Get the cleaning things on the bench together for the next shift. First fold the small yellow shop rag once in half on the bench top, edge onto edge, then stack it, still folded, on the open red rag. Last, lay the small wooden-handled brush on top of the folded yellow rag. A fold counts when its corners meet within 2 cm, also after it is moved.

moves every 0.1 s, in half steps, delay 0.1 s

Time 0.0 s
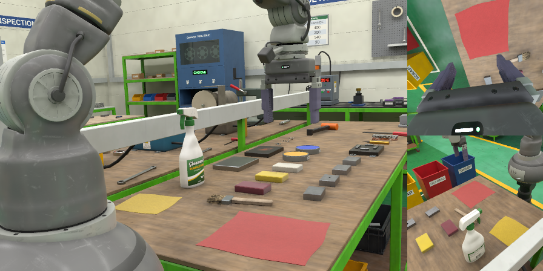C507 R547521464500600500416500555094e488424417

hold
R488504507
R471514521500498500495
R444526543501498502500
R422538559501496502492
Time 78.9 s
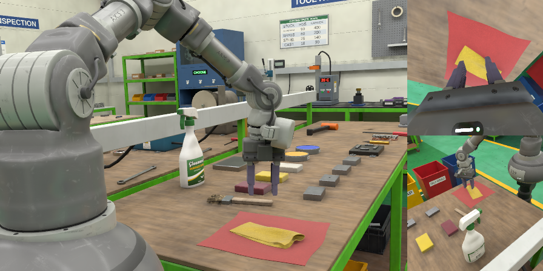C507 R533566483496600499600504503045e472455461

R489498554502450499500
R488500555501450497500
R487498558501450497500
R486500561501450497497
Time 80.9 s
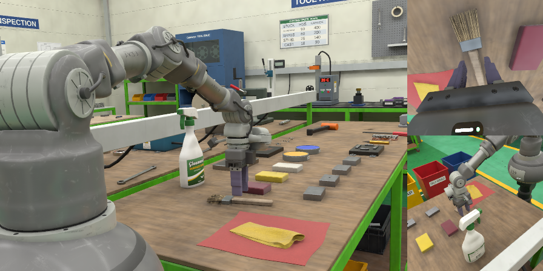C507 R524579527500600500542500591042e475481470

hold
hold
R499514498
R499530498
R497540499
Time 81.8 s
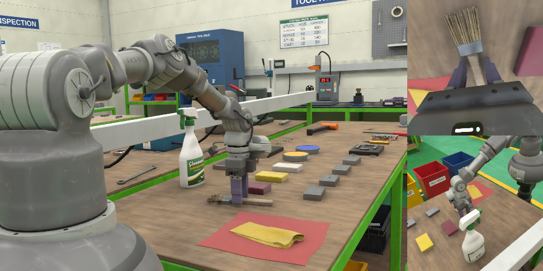C507 R524585527500600500542500591042e476486471

R497500499500500500460
R498500501500500500460
R500500500500500500460
hold
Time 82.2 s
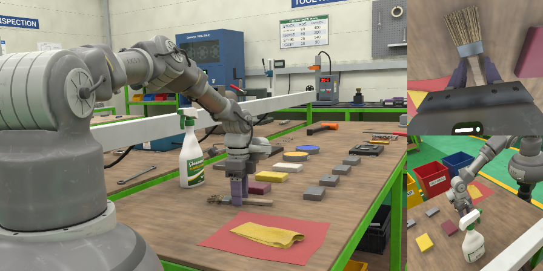C507 R524586527500600500542500591042e476486471

hold
hold
hold
R499498498500500500477
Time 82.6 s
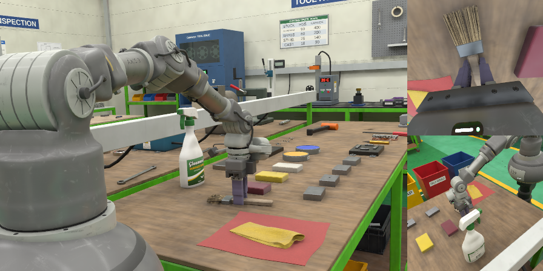C507 R524586527500600500542500591021e476486471

R500496500
R498476501
R500456500
R500444500
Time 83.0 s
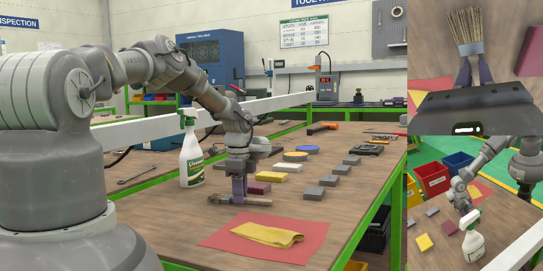C507 R524584528500600500542500591021e476486471

R499446498
R500464500
R499480498
hold
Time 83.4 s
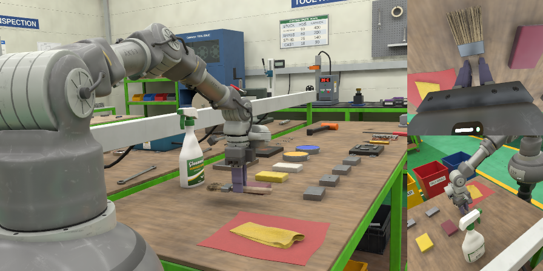C507 R524577527500600500542500591021e475480470

hold
hold
R501482487500504500500e487482499
R503464472500506500500
R507446441502512499500
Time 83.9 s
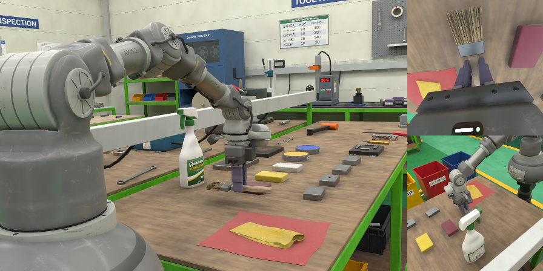C507 R524575527500600500543500590021e474477470

R509444414500516500500
R515462389499520498500
R517482373497522499500
R517500366498522501500
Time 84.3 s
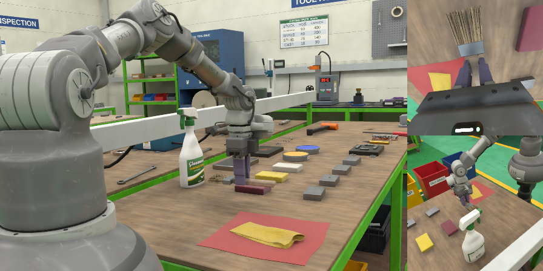C507 R526568513501600501551499586021e471462465

R518506363498522501500
R516510362498522501500
R516510362498522501500
R516514364497522499500
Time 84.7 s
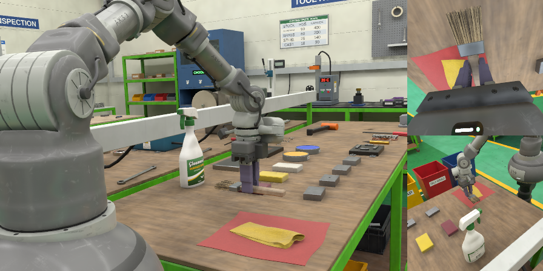C507 R528569492500600501561499579021e474453459

R516520372500520500500
R514538394500516500500
R510554418498512501500
R507562448
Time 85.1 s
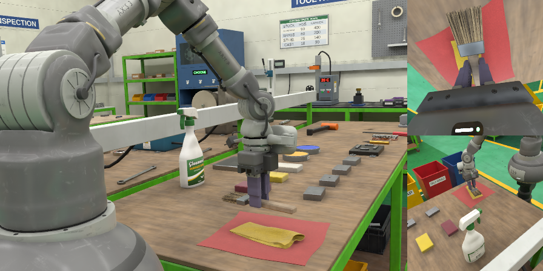C507 R531573472500600501569499572021e481449454

R504560469
R502548485
R500536493
R499522498
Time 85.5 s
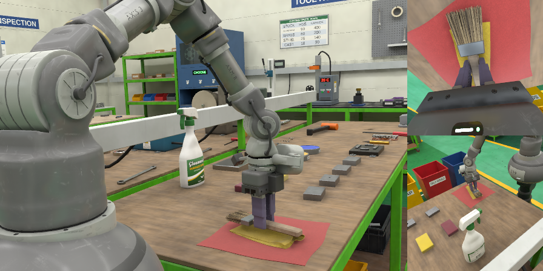C507 R532582467500600499571500571021e485454455

hold
hold
hold
R500500500502500499517
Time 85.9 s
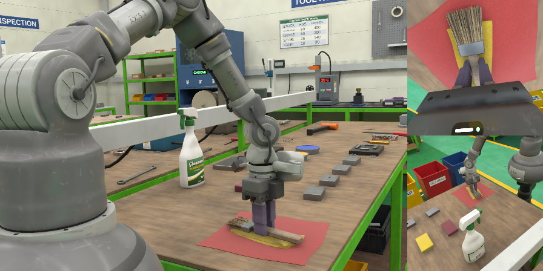C507 R531584467500600500571500571021e486455455

hold
hold
R499498498500500500500
hold
hold
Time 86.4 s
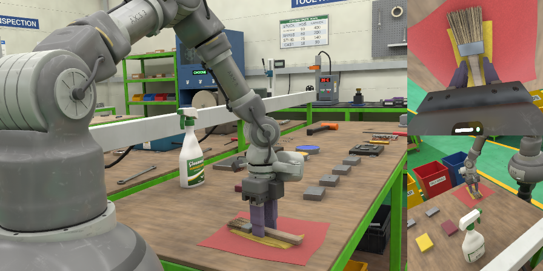C507 R531584467501600500571499571038e486455455

R500496500
R500476500
R500452500
R499418498
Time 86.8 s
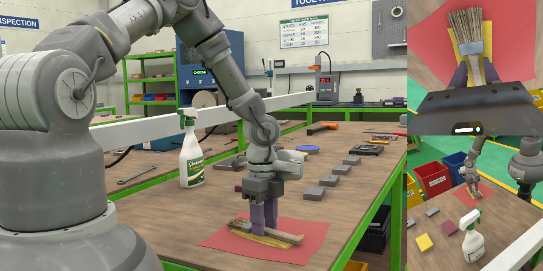C507 R532582467500600500571500571038e485453454

R499394498
R499380498
R500380500
R499400498
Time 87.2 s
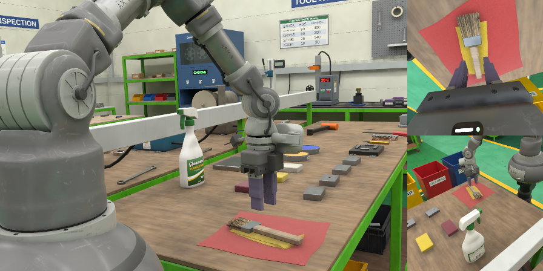C507 R531564467501600501571499571038e478442450

R500426500
R499458498
R500480500
hold
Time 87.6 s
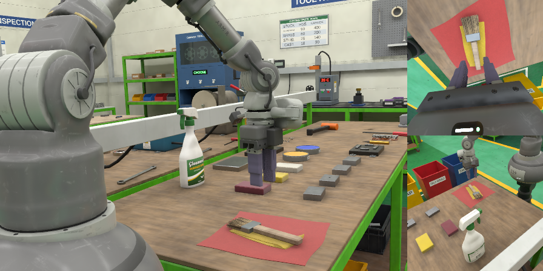C507 R531555467501600500571499571038e474437447

hold
hold
hold
hold
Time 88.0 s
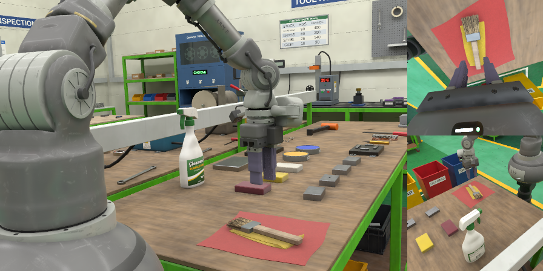C507 R531554466500600500571500571038e474437447

hold
hold
hold
hold
